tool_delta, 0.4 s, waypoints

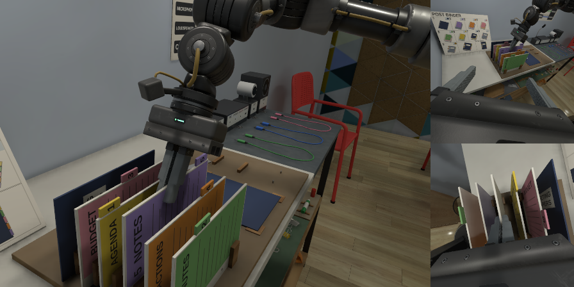R -49 251 403, -21 90 -38, -88 0 47, 4. L 100 112 40, -47 37 80, 87 6 49, 110. Base. Camera 419, 3 38 92, 100 -9 0

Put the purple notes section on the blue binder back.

R444500426500500500497 L500501500500500500500 B500500500
